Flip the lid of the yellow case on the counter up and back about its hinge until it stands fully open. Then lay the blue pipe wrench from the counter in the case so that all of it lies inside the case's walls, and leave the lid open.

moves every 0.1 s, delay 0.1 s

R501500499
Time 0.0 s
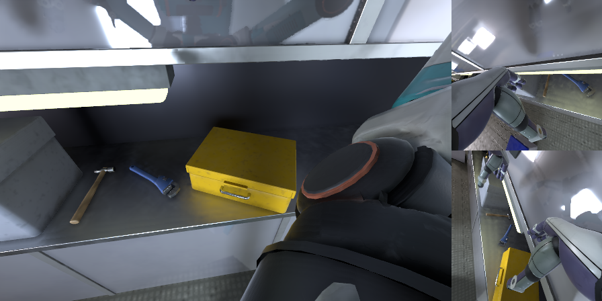C539 R499492320500600500420500560093t515490622i521603619m504605623r487605619l472601598e590487314 L430504308500600500580500439093t515510622i521397619m504395623r487394619l472398598e413477221

R504506500497504501500 L501499499
R507515502492509502500
R509522503489513502500
R509526503487515501500
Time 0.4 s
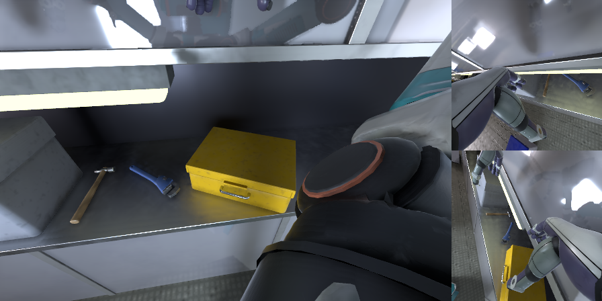C539 R501497321497600492426504567093t515490622i521603619m504605623r487605619l472601598e591490315 L430504308500600500580500439093t515510622i521397619m504395623r487394619l472398598e412477222

R508528502486516500500 L501500499
R507530501486517500500
R505533501485518500500 L500499499
R503536502483518500500e500531514
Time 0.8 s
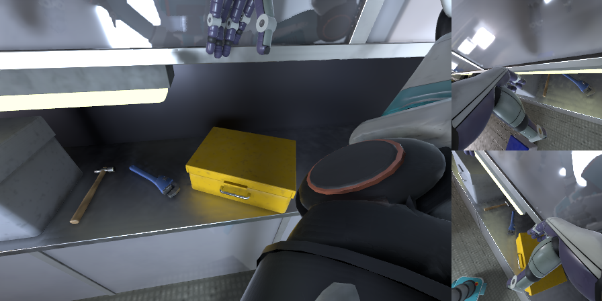C539 R504510321492596472445519581093t515490622i521603619m504605623r487605619l472601598e593501321 L430504308500600500580500439093t515510622i521397619m504395623r487394619l472398598e412477222

R499538503483517500500e500528510
R494539502483516500500e506518500
R487542501483516501500
R480545501483515503500
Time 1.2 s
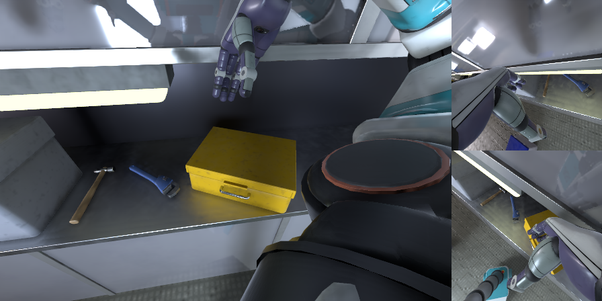C539 R503525321482586453464539585093t515490622i521603619m504605623r487605619l472601598e594512324 L430504308500600500580500439093t515510622i521397619m504395623r487394619l472398598e412477221

R473547501485513504500
R466548501486511505500
R461549499486511506500
R459549497487512507500
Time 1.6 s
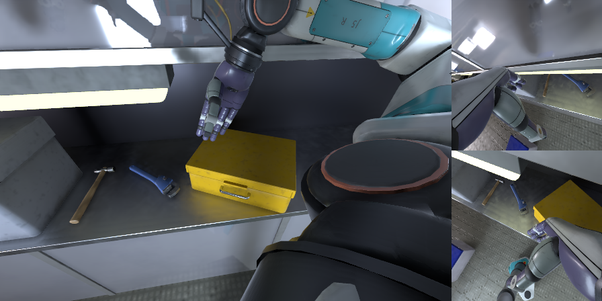C539 R488547321465569437479560577093t515490622i521603619m504605623r487605619l472602598e593514325 L430504308500600500580500439093t515510622i521397619m504395623r487394619l472398598e412477221

R460547496488513508500 L500500499
R461545496488515508500
R462543498488517508500
R463541500489519508500
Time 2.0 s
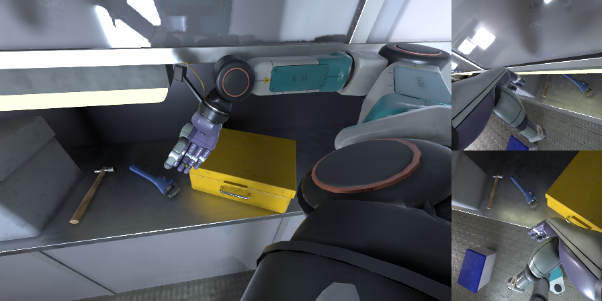C539 R470568319445551434487573567093t515490622i521603619m504605623r487605619l472602598e584523335 L430504308500600500580500439093t515510622i521397619m504395623r487394619l472398598e412477222

R464538501488521508500
R464536500487522508500
R463534499485522509500
R462532497483523510500
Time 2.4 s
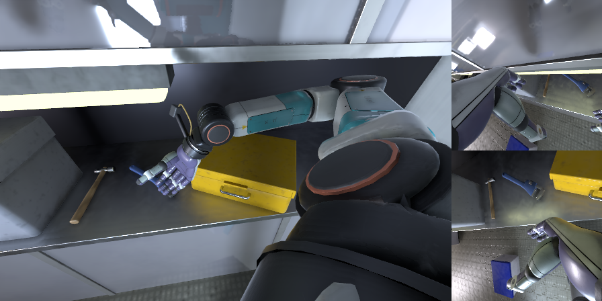C539 R455582320424533445495583556093t515490622i521603619m504605623r487605619l472602598e573537342 L430504308500600500580500439093t515510622i521397619m504395623r487394619l472398598e413477221

R464530494480522512500
R468527492478521514500
R474524495476520516500
R480523501474519517500
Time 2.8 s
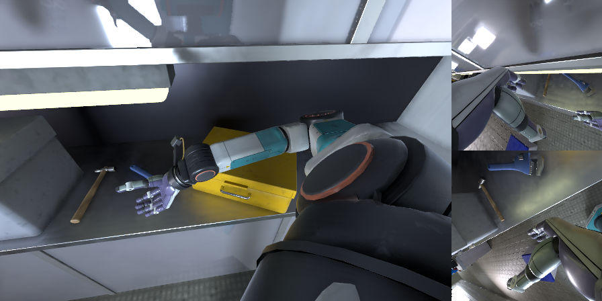C539 R437595318405500470492596526093t515490622i521603619m504605623r487605619l472602598e563558342 L430504308500600500579500439093t515510622i521397619m504395623r487394619l472398598e412477222

R488523505474518520500
R496521506477517523500
R501517504481518525500
R502514503484520526500
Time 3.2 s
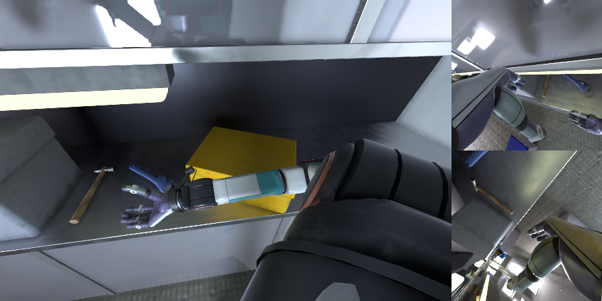C539 R432603320407463501463593495093t515490622i521603619m504605623r487605619l472602598e565583326 L430504308500600500579500439093t515510622i521397619m504395623r487394619l472398598e412477222

R503514502485522526500
R505513502486525524500
R508512501486527523500e471529401
R512513500484528522500e469515419
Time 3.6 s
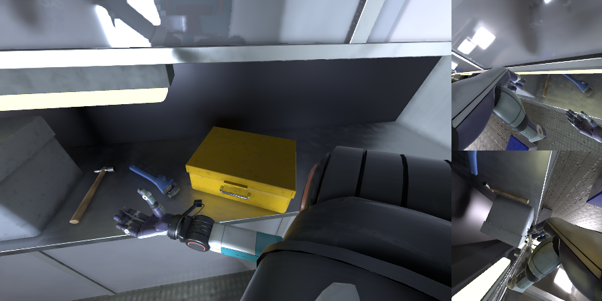C539 R433606322429438534432573493093t515490622i521603619m504605623r487605619l472602598e561609283 L430504308500600500580500439093t515510622i521397619m504395623r487394619l472398598e413477221

R514515501482527521500e470507438
R515515502481525521500e474504461
R516514502480522523500e480502484
R517513503479518526500e486503503
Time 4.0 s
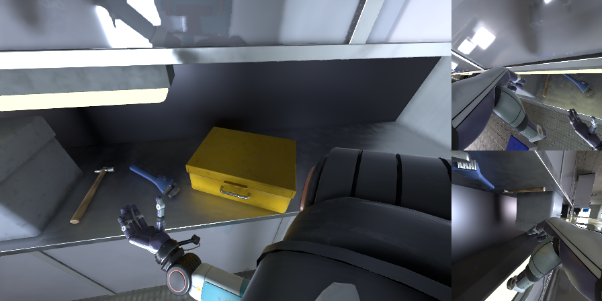C539 R440611323473435571411546508093t515490622i521603619m504605623r487605619l472602598e549614257 L430504308500600500580500439093t515510622i521397619m504395623r487394619l472398598e413477222

R517512505480515528500e489504517
R517511506481512530500e492503526
R518509507483510532500e493502530
R518509508484508533500e494500532
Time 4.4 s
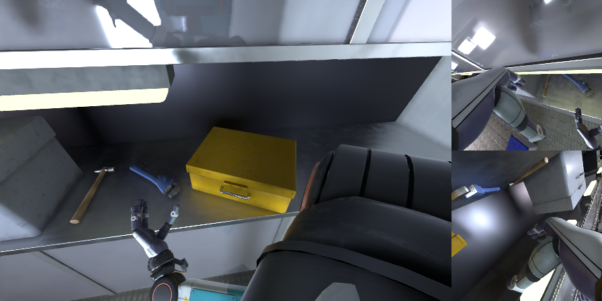C539 R450618326519462591403504522093t515490622i521603619m504605623r487605619l472602598e543615263 L430504308500600500579500439093t515510622i521397619m504395623r487394619l472398598e412477222

R519510509485508533500e495499533
R521510508486509533500e496498528
R522511507486509533500e499499511
R523512507486509533500e502500499 L500499499
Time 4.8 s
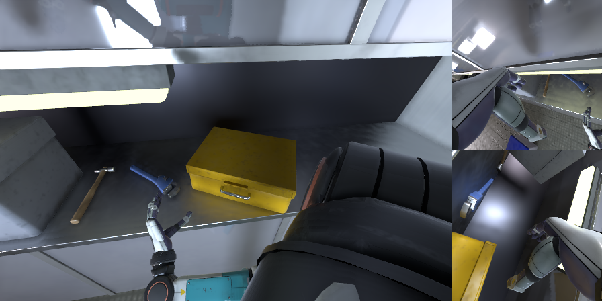C539 R458623329539494592412468535093t515490622i521603619m504605623r487605619l472602598e541615277 L430504308500600500579500439093t515510622i521397619m504395623r487394619l472398598e412477221

R526513505486511533500e504500500 L501499498
R527513504487512532500e506500496
R527512503487513531500e507500488 L503499499
R525512502487514531500e505500484
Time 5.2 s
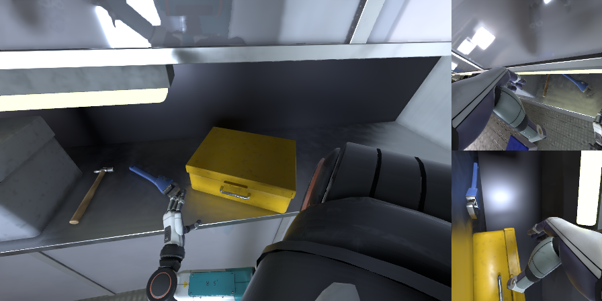C539 R470632331545539580448439560093t515490622i521603619m504605623r487605619l472602598e543615277 L430504308500600500579500439093t515510622i521397619m504395623r487394619l472398598e412477221

R522513501487515529500e505500483
R521512501488516527500
R521511500489516525500
R522510498490516522500
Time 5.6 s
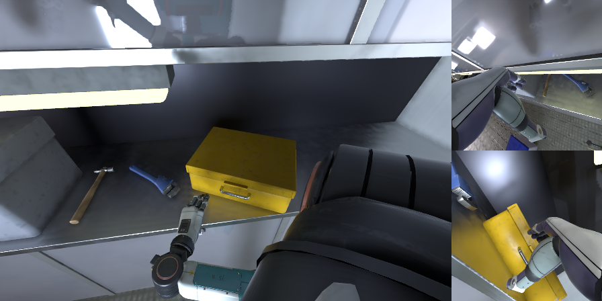C539 R480639331537572559493439579093t515490622i521603619m504605623r487605619l472602598e546615269 L430504308500600500580500440093t515510622i521397619m504395623r487394619l472398598e413477221

R522509498491516520500
R520508499491516518500 L500500500
R519508498491516516500 L499500500
R518507497492515514500
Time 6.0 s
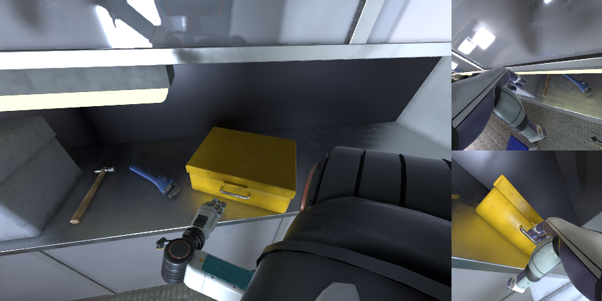C539 R489644330524589539530455584093t515490622i521603619m504605623r487605619l472602598e548614261 L430504308500600500579500439093t515510622i521397619m504395623r487394619l472398598e413477221

R515506497494512511500
R507503499497506505500
hold
L500500500
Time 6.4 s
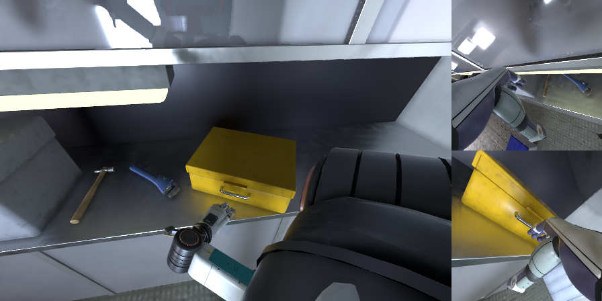C539 R493646329517594530547466581093t515490622i521603619m504605623r487605619l472602598e548614256 L430504308500600500579500439093t515510622i521397619m504395623r487394619l472398598e412477222

R500499499500500500500
hold
Rt502501501i500501499
Rt525514502i501506497m500506499r500502499
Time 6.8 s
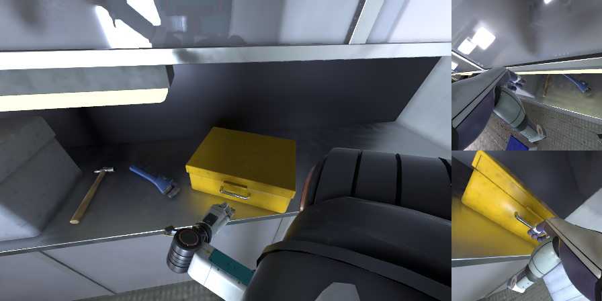C539 R493646329517594530547466581093t515490622i521603619m504605623r487605619l472602598e547614256 L430504308500600500580500439093t515510622i521397619m504395623r487394619l472398598e412477222

R500500500t552544494i503522488m500516495r499511495l498503498
Rt555572475i504528481m500534483r497521488l495508495
Rt526586457i504525480m500531482r496528480l492513489
Rt489572458i502513488m501521486r496524479l492513488
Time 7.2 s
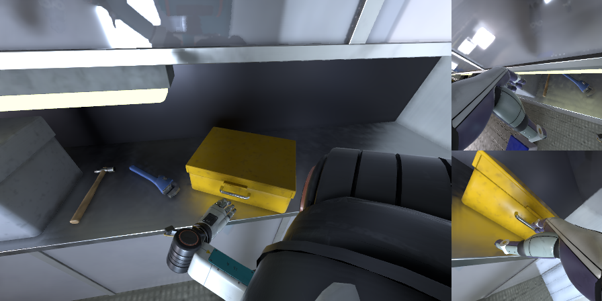C539 R493646329517594530547466581069t576546609i525629604m504632612r485622611l468607595e547614256 L430504308500600500580500439093t515510622i521397619m504395623r487394619l472398598e412477222

Rt477543474i501506494m501510491l494509491
Ri501504495m500507492r499506493
Rt493505498l499502497
R502503503t497501501i501502497m500503497l499502497
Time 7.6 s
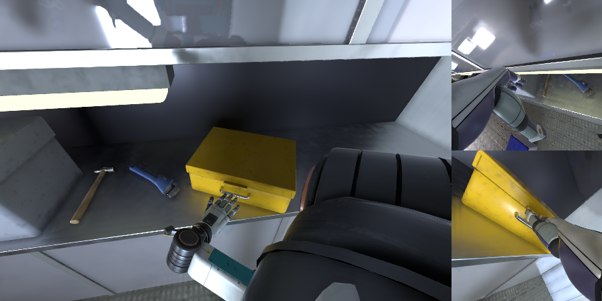C539 R493646329517594530547466581026t558603574i527639594m504648599r482641593l461618584e547614256 L430504308500600500580500439093t515510622i521397619m504395623r487394619l472398598e412477221

R505512512t498500501i500500499e504501510
R507517519l499502498e506501517
R508513522t500501499e508500523
R507507521500500500500e508499524
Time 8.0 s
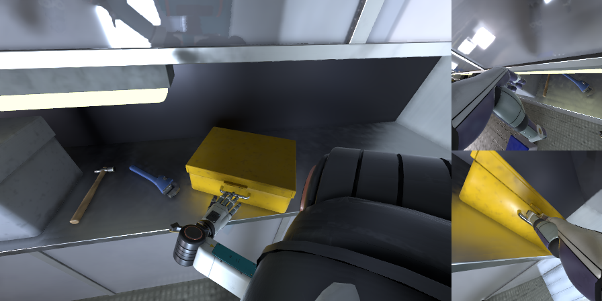C539 R496651334517594530547466581026t555604575i527640592m504650597r482641593l460621581e549614260 L430504308500600500580500439093t515510622i521397619m504395623r487394619l472398598e412477221

R506503517e505499518
R504500512t498501500
R502498507t496501500
R501495503
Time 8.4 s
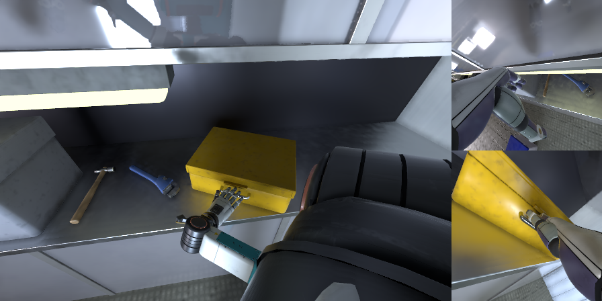C539 R498653341517594530547466581026t555604574i527640592m504650597r482641593l460621580e551614268 L430504308500600500580500439093t515510622i521397619m504395623r487394619l472398598e412477221

R501489501t502499500
R501482501t503499500
R501473503501500499500i500500501m500501498
R503465507503499499500
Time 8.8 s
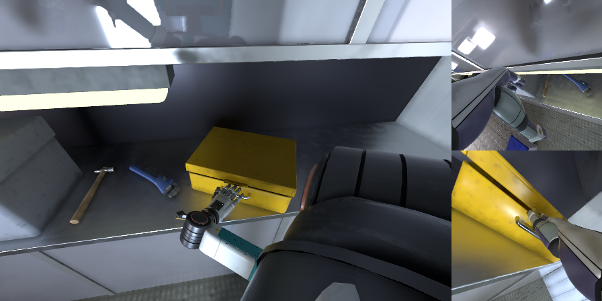C539 R498647342517594529547466581024t556604574i527638594m504647600r482641593l460621580e552614268 L430504308500600500580500439093t515510622i521397619m504395623r487394619l472398598e412477221

R506457512505498498500i500501499m500503496
R508451516507497496500m500503496
R509449519508497496500i500502497m501504496
R510451521508497497500m501504496e501499512
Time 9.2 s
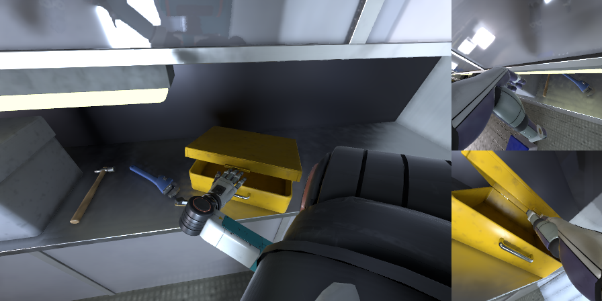C539 R500628348519591537543458580024t556604574i527639594m503646600r482641593l460621580e553613273 L430504308500600500580500439093t515510622i521397619m504395623r487394619l472398598e412477222

R511453524508496497500i500501499m501504496e494501504
R512454527507496496500m501506493e495500509
R513457530507497496500m501506492e501496522
R514460533508497497500m501505493e507493529
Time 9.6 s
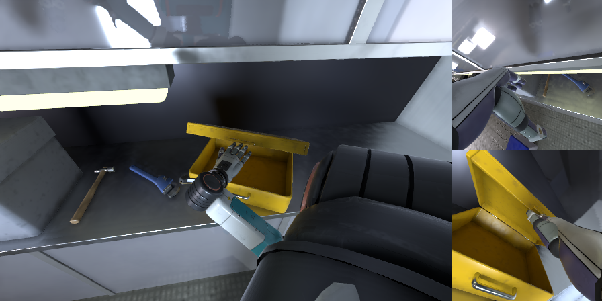C539 R506608359521585548537448577025t556604574i527640592m504648599r482641593l460621580e552613277 L430504308500600500579500439093t515510622i521397619m504395623r487394619l472398598e412477222

R514463536508497497500m501505493e509492530
R515466537508497497500e510490530
R515468539508497497500e512488529
R516472541507497497500m500502497e512487527
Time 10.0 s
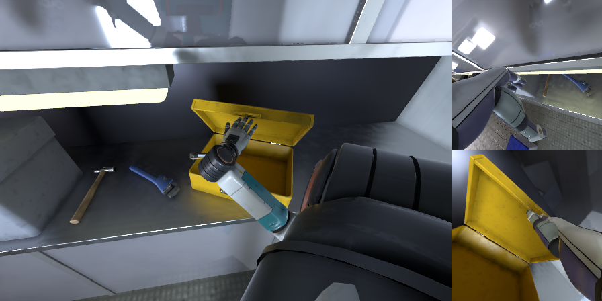C539 R512592376523578558531438572027t556604574i527640592m505651595r482641593l460621580e555610290 L430504308500600500580500439093t515510622i521397619m504395623r487394619l472398598e412477221

R517475543507497497500m500502498e513486525
R517478544507497497500e513485523
R517480545507497497500m500501499e513484521
R517484546507497497500m500499500e512484520
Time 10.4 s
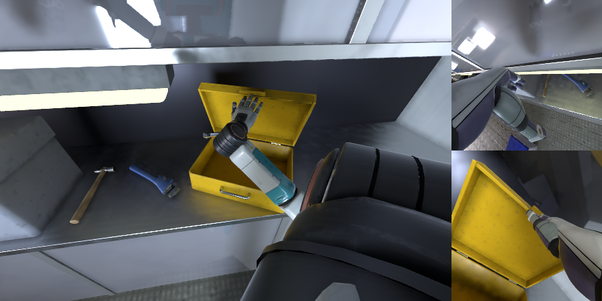C539 R519581395523571566525430567028t556604574i527640592m505652594r482641593l460621580e561604302 L430504308500600500579500439093t515510622i521397619m504395623r487394619l472398598e412477221

R518487547507497497500m500499501e511485519
R518490548507498498500e508485518
R517493548505498499500m500501500e505485519
R516495544504498499500m500500501e502486519
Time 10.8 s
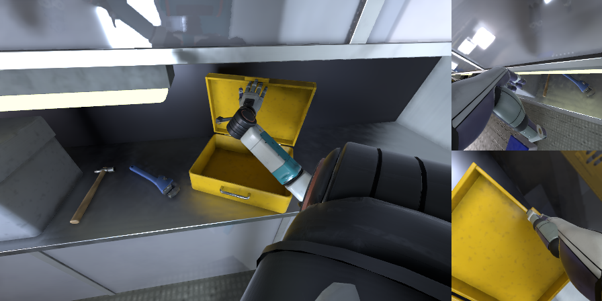C539 R527575417524563574519423560027t556604574i527640592m505651595r482641593l460621580e565597311 L430504308500600500580500439093t515510622i521397619m504395623r487394619l472398598e412477221

R513497536m500499502e500488516
R509498527 L500499500
R506500518m500498502
R503501511
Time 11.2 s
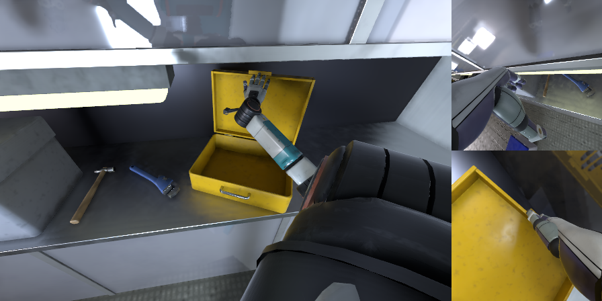C539 R532573432523562575518421559027t556604574i527640592m505651596r482641593l460621580e565591318 L430504308500600500580500439093t515510622i521397619m504395623r487394619l472398598e412477221

R502501505
hold
hold
hold
R486507495499500501500 L500500499
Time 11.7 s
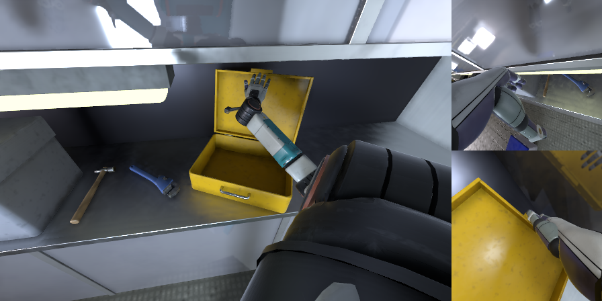C539 R533574434523561575518421559026t556604574i527640592m505649597r482641593l460621580e564590320 L430504308500600500580500439093t515510622i521397619m504395623r487394619l472398598e412477222

R472516491498500502500
R462521489497499503500e479511499
R457523488496499504500e476511499
R456525487496499505500 L501499499
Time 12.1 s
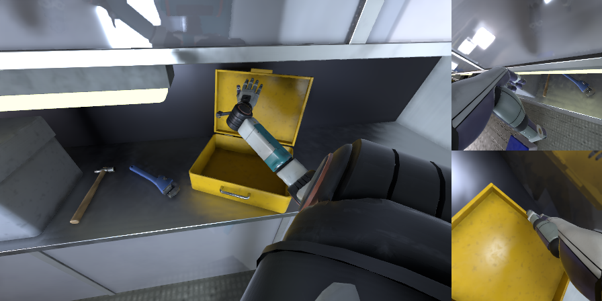C539 R522580431521564574520423561026t556604574i527640592m505649597r482641593l460621580e558593319 L430504308500600500579500439093t515510622i521397619m504395623r487394619l472398598e412477222

R457525486495498505500
R457525486494498505500
R456525486494498506500
R456525485494498507500
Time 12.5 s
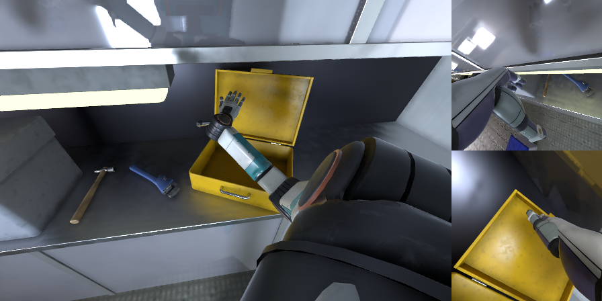C539 R505590426515570570523429566026t556604574i527640592m505649597r482641593l460621580e545599317 L430504308500600500579500439093t515510622i521397619m504395623r487394619l472398598e412477221

R457524484494498507500e473507493
R458523483494498507500e474505493
R458523483493498507500e473505492
R457523482493498508500
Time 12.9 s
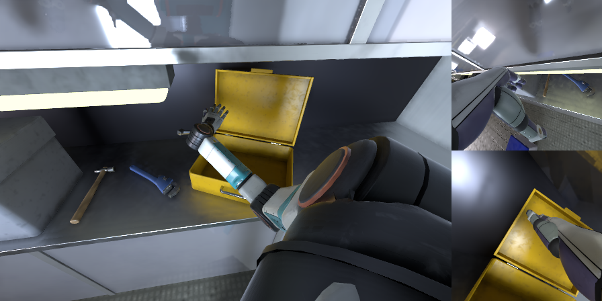C539 R483603418505578563529439574026t556604574i527640592m505649597r482641593l460621580e532602314 L430504308500600500579500439093t515510622i521397619m504395623r487394619l472398598e412477221

R457523482493497508500
R458522482492497508500
R458522482492498508500
R458523482492498508500
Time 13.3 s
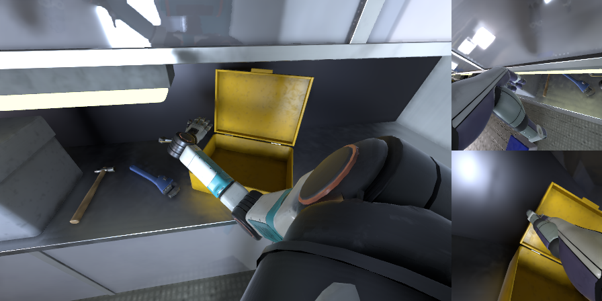C539 R466612411494583555532450580026t556604574i527640592m505649597r482641593l460621580e519604310 L430504308500600500580500439093t515510622i521397619m504395623r487394619l472398598e412477221

R457523482492497509500e477497494
R457522482492497509500e483494502
R458523483492497509500e486492507
R459524483492497509500e486491507
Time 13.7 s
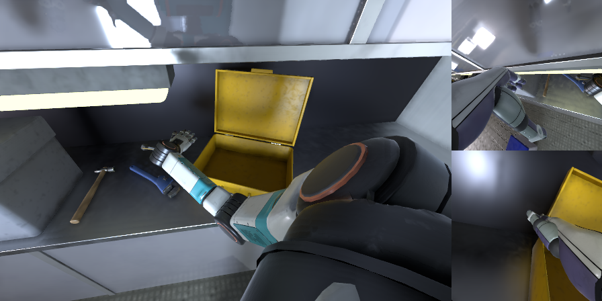C539 R444624402480588542535466587026t556604574i527640592m505649597r482641593l460621580e509602308 L430504308500600500579500439093t515510622i521397619m504395623r487394619l472398598e412477222

R459524483491497509500e485489507
R460525483491497509500e484488507
R464525485492498509500e483489505
R473522488493498508500e485492501
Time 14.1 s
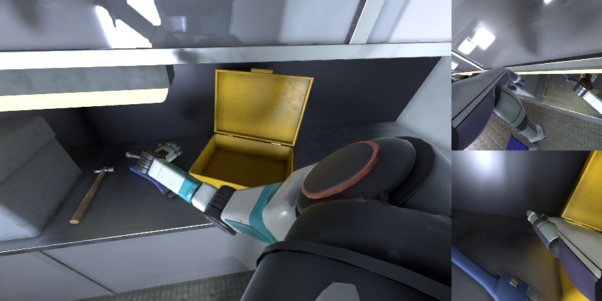C539 R424635394466589530535483592026t556604574i527640592m505649597r482641593l460621580e501598311 L430504308500600500579500439093t515510622i521397619m504395623r487394619l472398598e412477221

R482518492495498506500e489495499
R492510496497499503500e494498499
R498502498
hold
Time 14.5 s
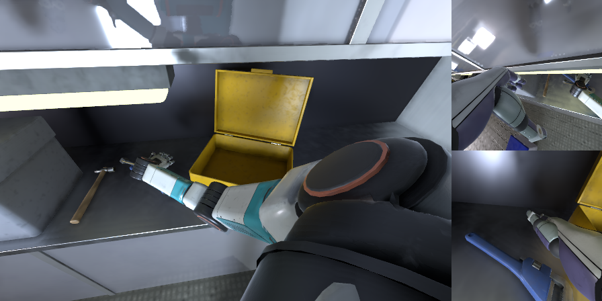C539 R415643390458588522534493594026t556604574i527640592m505649597r482641593l460621580e496595311 L430504308500600500580500439093t515510622i521397619m504395623r487394619l472398598e412477221

hold
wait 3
R501499501
hold
hold
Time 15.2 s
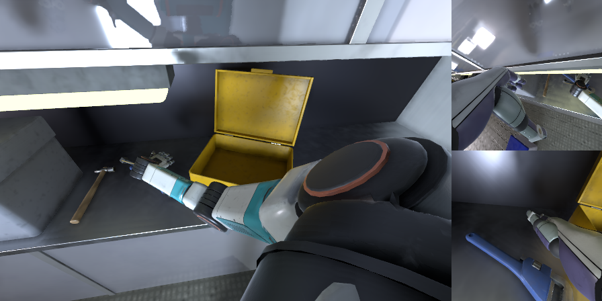C539 R415643390458588522534493594026t556604574i527640592m505649597r482641593l460621580e496595311 L430504308500600500579500439093t515510622i521397619m504395623r487394619l472398598e412477221

hold
Rt503498501i500498502
Rt518481511i498491510m499494506r500498502
Rt520454529i497483516m499481516r502492509l502497504
Rt499427542i496475520m499473520r503482517l505493509
Rt457415537i497476515m500472516r504472521l509486514
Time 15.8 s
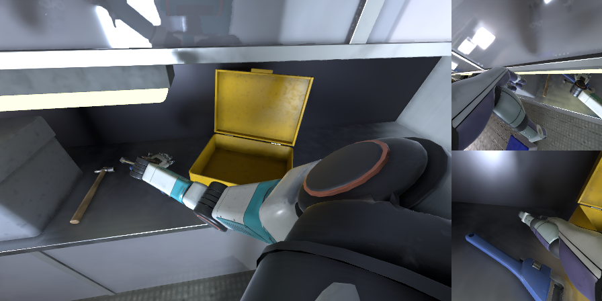C539 R415643390458588522534493594037t572584587i525631602m504642605r483639596l460620581e496595311 L430504308500600500579500439093t515510622i521397619m504395623r487394619l472398598e412477221

Rt446432520i498481510m500475510l509485513
Rt459462504m500483505
Rt481482497r501491504l503494504
Rt491492497
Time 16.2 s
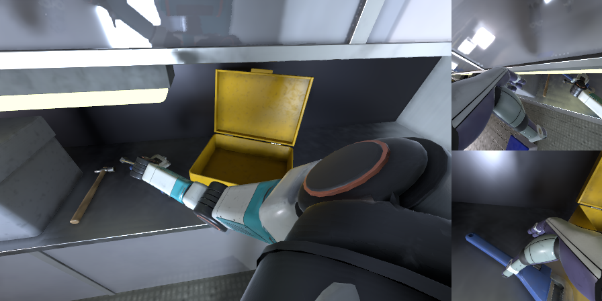C539 R415643390458588522534493594092t530501625i522606618m504611622r487612616l470605596e496595311 L430504308500600500579500439093t515510622i521397619m504395623r487394619l472398598e412477221

R503507498t494496498
R507521494501501500500
R508529494501502500500
R504528497
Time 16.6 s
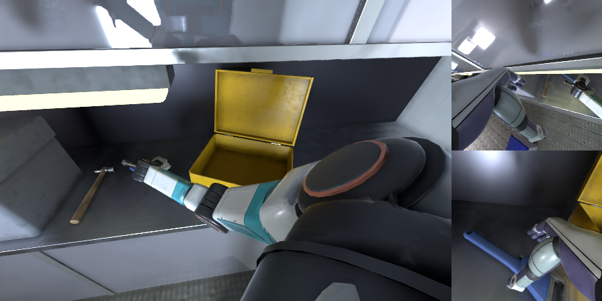C539 R417647389458588523535493593093t515490622i522604619m504605623r487606619l472602598e497596310 L430504308500600500579500439093t515510622i521397619m504395623r487394619l472398598e412477221

R501522499t500503500i500497501m500496500r500496500l500498501
R500516499t500505501i500498501m500498501r500495500l500497502
R500510500t500518502i499492502m500495501r500495500l500496502
R500505500t500500499i500499500m500498499r500499500l500500501
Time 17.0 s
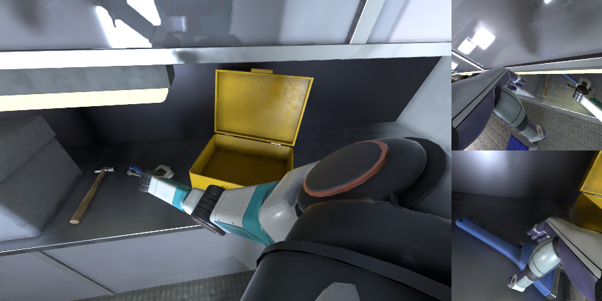C539 R418658389458588523536492593093t515493623i522602620m504603623r487602619l472600599e495595309 L430504308500600500579500439093t515510622i521397619m504395623r487394619l472398598e412477221

R500502500t500499498i500498500m500497499r500497500l500499500
R501501500t500497498i500501500m500497499r500496500
Rt500503499i500498501m500495500r500496500
Rt500505500i500495501m500494500r500496500l500501500
